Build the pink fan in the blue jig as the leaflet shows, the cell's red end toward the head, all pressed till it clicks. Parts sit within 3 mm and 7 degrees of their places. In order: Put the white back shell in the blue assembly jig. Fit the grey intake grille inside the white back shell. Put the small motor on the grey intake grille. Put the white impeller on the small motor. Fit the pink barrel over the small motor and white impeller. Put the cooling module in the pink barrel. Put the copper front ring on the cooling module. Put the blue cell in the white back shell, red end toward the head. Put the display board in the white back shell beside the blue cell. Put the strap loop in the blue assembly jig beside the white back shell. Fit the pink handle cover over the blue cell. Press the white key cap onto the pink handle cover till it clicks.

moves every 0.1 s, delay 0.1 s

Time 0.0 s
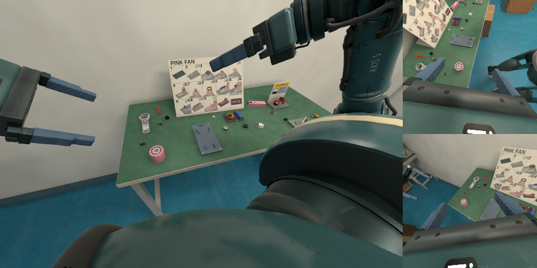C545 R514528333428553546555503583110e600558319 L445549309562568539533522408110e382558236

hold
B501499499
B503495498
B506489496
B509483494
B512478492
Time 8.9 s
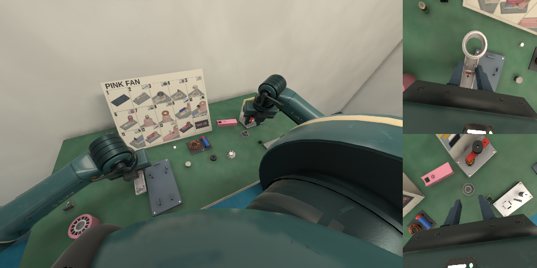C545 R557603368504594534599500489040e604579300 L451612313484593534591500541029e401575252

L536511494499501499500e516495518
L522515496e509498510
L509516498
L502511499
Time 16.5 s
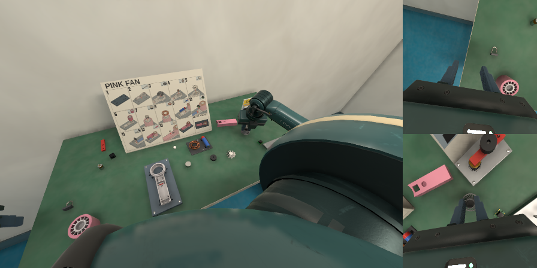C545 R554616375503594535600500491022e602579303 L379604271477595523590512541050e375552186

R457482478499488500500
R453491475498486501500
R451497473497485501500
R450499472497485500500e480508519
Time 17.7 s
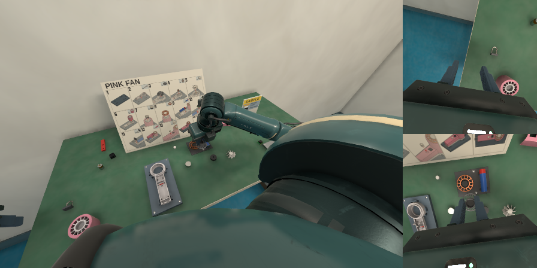C545 R495609342484595526586501551022e572584327 L379604271477595523590512541050e375553186

R451499473503485503500e461502514
R450499473505485504500e461501511
R451499474506486505500
R453499474506486506500
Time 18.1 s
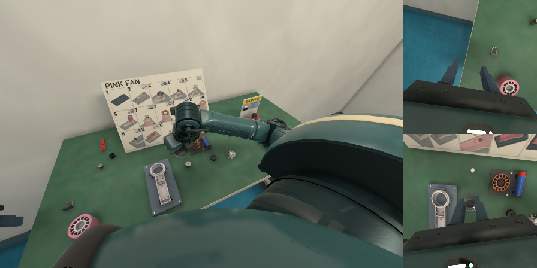C545 R475608331474593526573501568022e555585331 L379604271477595523590512541050e375552186

R459503477505488505500
R466507481503490503500
R479511488501493502500
R490513494
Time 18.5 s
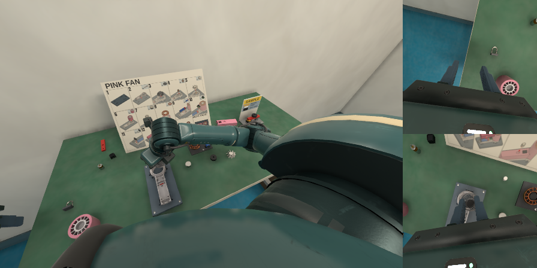C545 R458610323465590527561500579022e544589330 L379604271477595523590512541050e375552186

R497509498500499501500
hold
hold
hold
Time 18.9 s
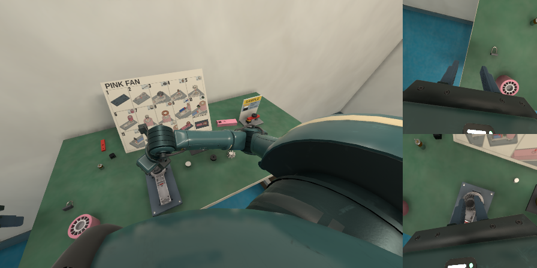C545 R457613322464589526559501580022e544589329 L379604271477595523591512541050e375552186

hold
R501500501
R502501503
R502502503
R501503503
R501503501
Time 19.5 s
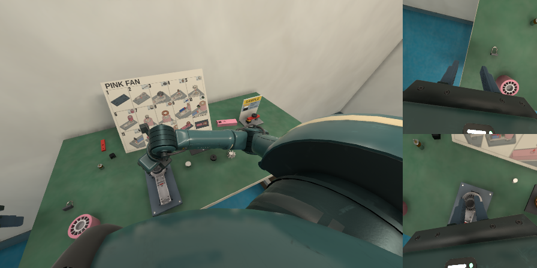C545 R458614323463589526560501580022e545589329 L379604271477595523591512541050e375552186

R501504500
R500505500
R500505500
R500505500
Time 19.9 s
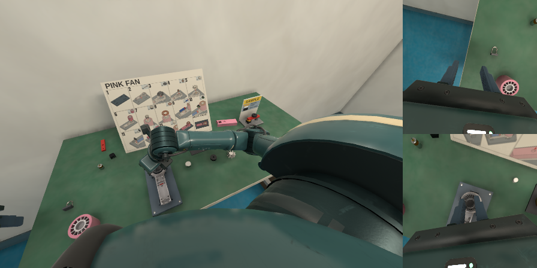C545 R458615323463589526560501580022e546590329 L379604271477595523591512541050e375552186

R500505500
R501506500
R501507500
R500500500
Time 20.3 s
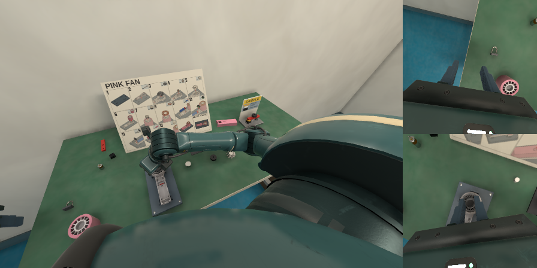C545 R458617323463589527560500580022e547590328 L379604271477595523590512541050e375552186

hold
hold
R500500500
hold
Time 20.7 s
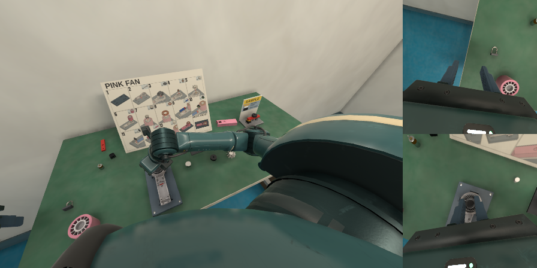C545 R458617323464589526560501580022e546590328 L379604271477595523591512541050e375552186

hold
R500498500501500500500
R501496499
R501496499
hold
